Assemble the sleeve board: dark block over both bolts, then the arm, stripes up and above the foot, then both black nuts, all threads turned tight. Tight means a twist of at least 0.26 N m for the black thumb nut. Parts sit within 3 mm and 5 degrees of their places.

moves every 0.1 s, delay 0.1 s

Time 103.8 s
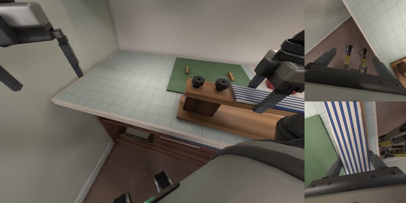C546 R579555305500600499469499405077e619499245 L443533301500600500590500543110e401484243

R501499502
hold
hold
R500500500500500500500
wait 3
R500500500500500500523
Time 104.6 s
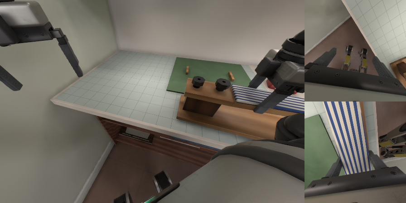C547 R579555305500600499469499405077e618499244 L443533301500600500590500543110e401484242

hold
hold
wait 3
R500499500 L500498500
R500493500e500493500 L500493500e500493500
R500484500e500484500 L500485500e500484500
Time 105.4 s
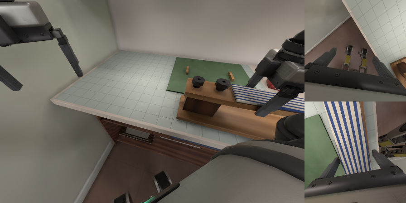C547 R579554305500600499469499405100e618498244 L443532300500600500590500543110e401483242

R500477500e500478500 L500478500e500478500
R500475500e500477500 L500474500e501477500
R500474500e500478500 L500473500e501477500
R500477500e500479500 L500477500e500478500
R500484500e500479501 L500484500e499480500
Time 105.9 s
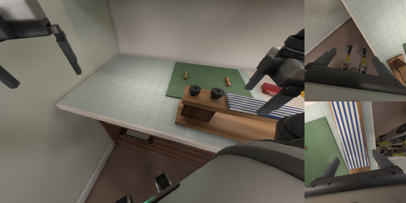C547 R579553305500600499469499405100e618497244 L443531301500600500590500543110e401482242

R500493500e500486501 L500493500e499488501
hold
R500500500
hold
hold
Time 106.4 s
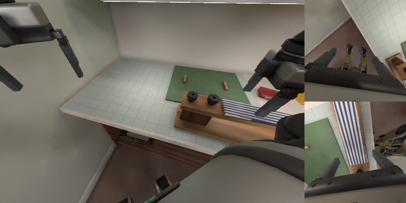C547 R579555305500600499469499405100e618499244 L443533301500600500590500543110e401484242

R495500502500496500460
R489500504500489500460
R485501505500477500469
R484501505500465500500
R482500506500455501500
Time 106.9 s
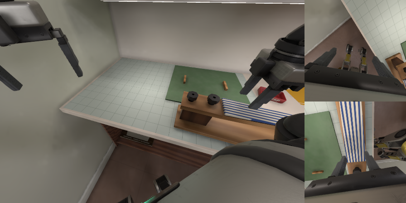C547 R574555306500600499493499400054e621502252 L443532301500600500590500543110e401484242

R480500507500448501500
R479501507500446501500
R479501507500445500500
R480501507500445500500
R480501507500445501500
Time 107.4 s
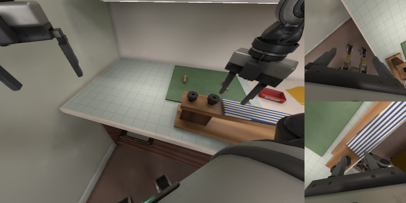C547 R563555310500600499584499446054e622513272 L443532301500600500590500543110e401484242

R481503507500446501500
R482506506500447500500
R488511504500452500500
R495515502500460500500
R500515500500473500500
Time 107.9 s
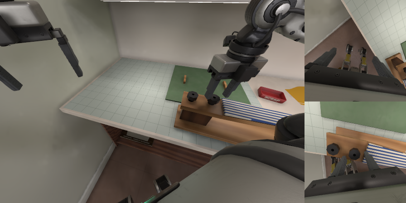C547 R555559313500600499595500532054e620520285 L443532301500600500590500543110e401484242

R501512499500485500500
R500507499
hold
hold
hold
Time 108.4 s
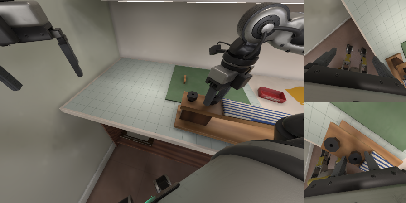C547 R555563313500600499589500545054e620520283 L443532301500600500590500543110e401484242

R500499500500500501470
hold
hold
hold
R500500501500513499500
R500500501500536499500
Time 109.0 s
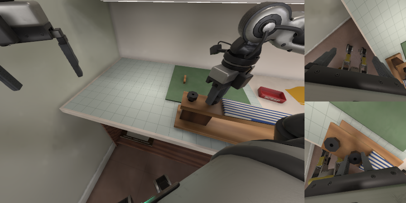C547 R555563313500600499592501539034e620519283 L443532301500600500590500543110e401484242

R500501501500553499500
R500501501500559499500
R501501501500560499500
R501501501500560499500
R501501501500560499500e500501501
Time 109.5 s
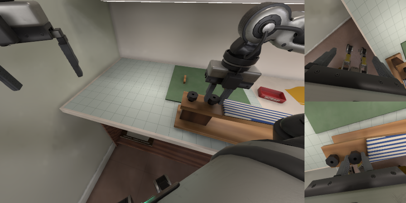C547 R555563313499600500581501441034e620517282 L443532301500600500590500543110e401484242

R502501500499560499500
R502501500499560499500
R502501500499561499500
R502501500499561499500
R502501499499560499500
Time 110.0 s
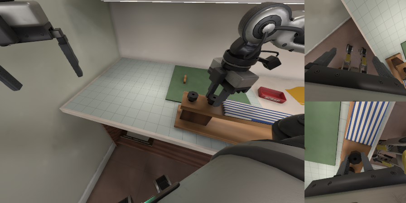C547 R555563313499600501495501400034e620517282 L443533301500600500590500543110e401484242

R502501499499560500500
R502501498498560500500
R502501498498560500500e500498499
R502501498499560500500
R501501497499560500500
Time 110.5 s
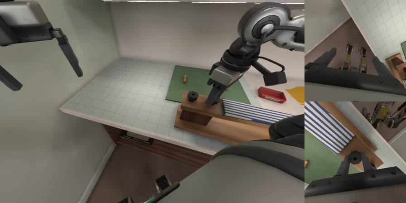C547 R555563313500600501409501458034e620515282 L443533301500600500590500543110e401484242

R501501497499560501500
R501501497499560501500
R500500498499560501500
R500500498499560501500e499493497
R499500498500560501500
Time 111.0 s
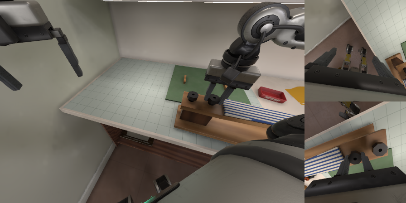C547 R555563313501600500421501561034e619511281 L443532301500600500590500543110e401484242

R499500498500560501500
R499500498500560501500
R499500499500547501500
R499500499500523501500
hold
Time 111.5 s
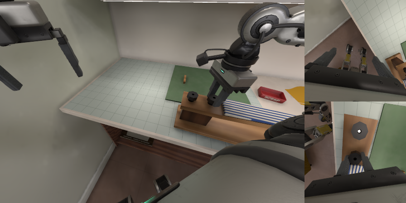C547 R556563313500600499505501600034e619506279 L443532301500600500590500543110e401484242

hold
R498500500500500501513
hold
hold
R500500500
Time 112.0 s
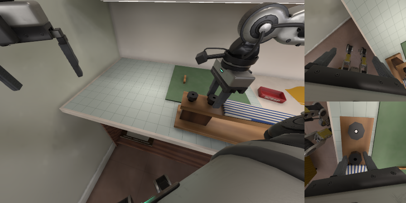C547 R555563313500600499506501600047e619506279 L443532301500600500590500543110e401484242

R501500500500496500500
R500500500500477500500
R500500500500456500500
R500500500500445500500
R500500500500443500500
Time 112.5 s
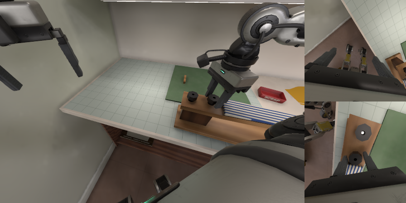C547 R555563313500600499454501589047e619509280 L443532301500600500590500543110e401484242

R500500500500442500500
R500501500500442501500
R500501500500442501500
R500500500501443500500
R500500500501443500500
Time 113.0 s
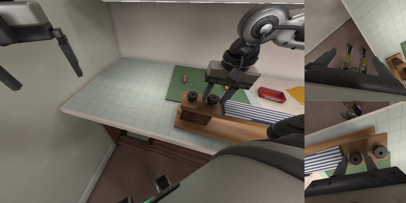C547 R555563313500600499401500514047e620513281 L443532301500600500590500543110e401484242

R500500500500442500500
R500500500499442500500
R500500500500443500500
R500500500500443501500
R500500500500442501500
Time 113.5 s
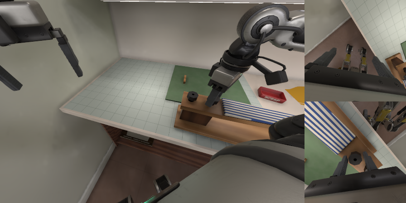C547 R555563313500600500448500415047e620515282 L443532301500600500590500543110e401484242

R500500500500442500500
R500500500500443500500
R500500500500443500500
R500500500500442500500
R500500500500442500500
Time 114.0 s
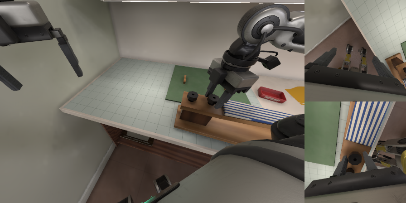C547 R555563313500600500549500413047e620517282 L443532301500600500590500543110e401484242

R500500500500443501500
R500500500500443501500
R500500500500442500500
R500500500500442500500e500506503
R500500500500443500500
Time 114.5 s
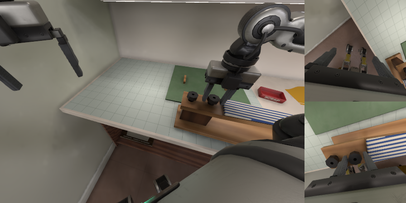C547 R555563313500600500599500489047e620519283 L443532301500600500590500543110e401484242

R501500500500443500500
R500500500500446500500
R500500500500466500500
R500500500500487500500
hold
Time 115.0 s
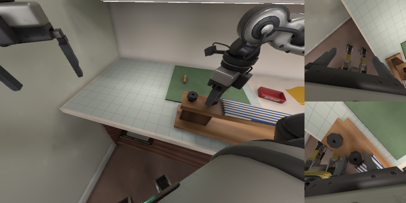C547 R555563313500600500575500566047e620520283 L443533301500600500590500543110e401484242

hold
R500500500500500500477
hold
hold
hold
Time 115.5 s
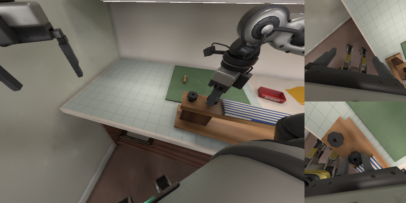C547 R555563313500600500575500566034e620520283 L443533301500600500590500543110e401484242

R500500500500504500500
R500500500500524500500
R500500500500545500500
R500500500500556500500
R500500500500555500500
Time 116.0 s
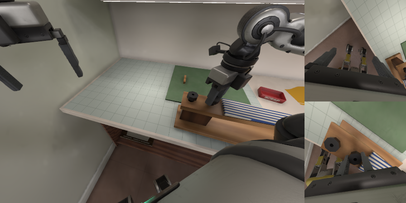C547 R555563313500600500598500518034e620519283 L443533301500600500590500543110e401484242

R500500500500542500500
R500500500500528500500
R501500500500521500500
R501500500500519499500
R501500500500519499500
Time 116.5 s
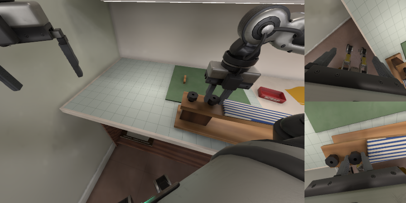C547 R555563313499600500594500466034e620518282 L443533301500600500590500543110e401484242

R501500500500521500500
R501500500500534499500e500504502
R501500500500549499500
R501500500499556500500
R501500500499557499500
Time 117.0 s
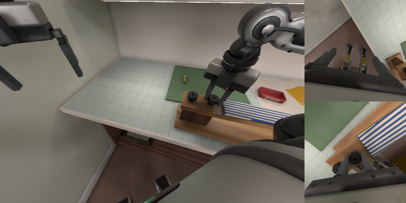C547 R555563313499600500546500411034e620518282 L443532301500600500590500543110e401484242

R501500500499558499500
R501500500499558500500
R501500499499558500500
R501500499499558500500
R501500499499557500500
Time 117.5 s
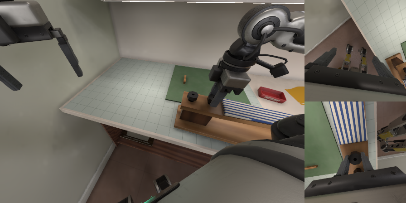C547 R555563313500600501454500411034e620516282 L443532301500600500590500543110e401484242

R501500499499555500500
R501500499499542500500
R501500499499528500500
R501500499499521500500e500502501
R501500499499519500500
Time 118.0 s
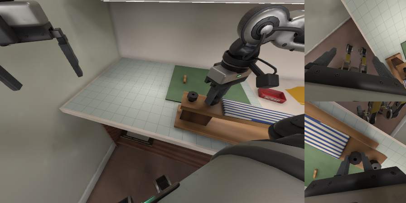C547 R555563313500600501404500471034e620515281 L443533301500600500590500543110e401484242

R501500499499518500500
R500500499499521500500
R500500499499535500500
R500500499499549500500
R500500499499556500500
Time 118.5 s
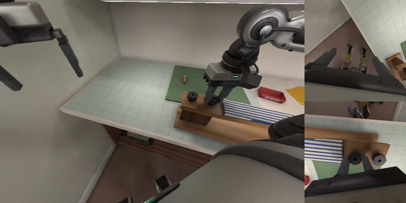C547 R555563313500600500404500527034e620514281 L443533301500600500590500543110e401484242

R500500499500555500500
R500500499500542500500
R500500499499528501500
R500500499500520501500
R500500499500519500500
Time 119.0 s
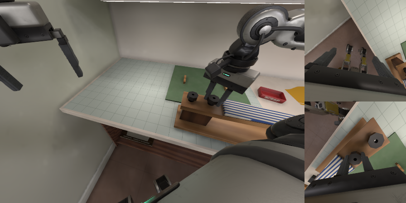C547 R555563313500600500441500581034e620510280 L443533301500600500590500543110e401484242

R500500499500519500500
R500500499500521500500
R500500499500534500500
R500500499500545500500
R500500499500533500500e499496498
